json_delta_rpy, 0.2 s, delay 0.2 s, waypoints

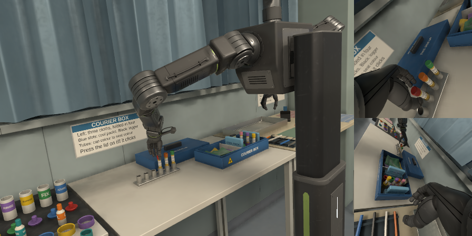R 301 -398 205, 0 1 -100, 70 72 0, 32, tips 13 17 105, 18 62 105, 4 62 105, -11 62 102, -23 63 92. L 472 270 93, 0 0 -100, -87 50 0, 33, tips 13 -17 104, 18 -62 105, 3 -62 106, -11 -63 102, -23 -64 92. Base. Camera -464 921 473, 76 -63 -19, -65 -75 -10

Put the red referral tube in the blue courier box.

{"right": {"position": {"x": 0.2, "y": -0.7, "z": -0.2}, "rotation": {"roll": -0.2, "pitch": 0.0, "yaw": 0.1}, "thumb": {"thumb_x": -0.1, "thumb_y": 0.3, "thumb_z": 0.0}, "index": {"index_x": 0.0, "index_y": 0.2, "index_z": 0.0}, "middle": {"middle_x": 0.0, "middle_y": -0.1, "middle_z": 0.0}, "ring": {"ring_x": 0.0, "ring_y": 0.1, "ring_z": 0.0}, "little": {"little_x": 0.0, "little_y": 0.2, "little_z": 0.0}}, "left": {"position": {"x": 1.0, "y": -0.3, "z": 0.0}, "rotation": {"roll": -0.1, "pitch": 0.1, "yaw": -0.8}, "grip": 0.27, "thumb": {"thumb_x": 0.0, "thumb_y": -5.0, "thumb_z": 0.0}, "index": {"index_x": 0.0, "index_y": 6.1, "index_z": 0.0}, "middle": {"middle_x": 0.0, "middle_y": 7.4, "middle_z": 0.0}, "ring": {"ring_x": 0.0, "ring_y": 7.2, "ring_z": 0.0}, "little": {"little_x": 0.0, "little_y": 5.2, "little_z": 0.0}}, "base": {"forward": 0.1, "left": 0.3, "turn_left": 0.0}}
